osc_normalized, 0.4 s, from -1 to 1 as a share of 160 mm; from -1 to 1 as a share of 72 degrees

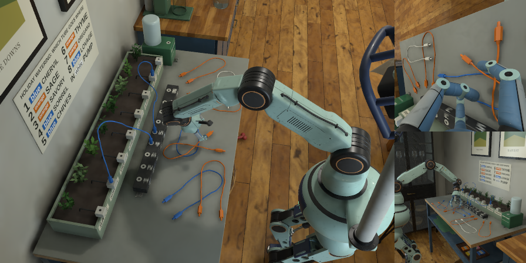R 491 -202 897, -35 -50 -80, 49 63 -61, 61, tips 0 26 109, 39 22 147, -39 23 146. Base. Camera 342 780 2072, 11 -63 -77, -99 -17 1

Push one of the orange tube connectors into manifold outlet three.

[-0.060, 0.027, -0.165, -0.020, 0.037, 0.026, 0.14, 0.000, 0.000, 0.000, 0.000, 0.000, 0.000, 0.000, 0.000, 0.000, 0.000, 0.000, 0.000]
